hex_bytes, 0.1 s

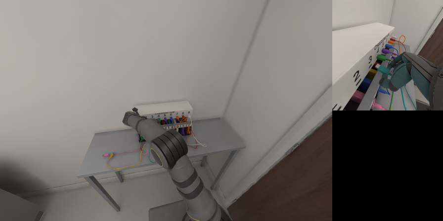R -85 515 548, -4 85 53, 99 -1 10, 5, tips 16 26 90, 15 49 91, 5 38 53. Base. Camera 1543, 0 59 81, 100 0 0

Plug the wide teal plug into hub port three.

8078018067FC7C57DBFFF800800800800800800800800800800800800
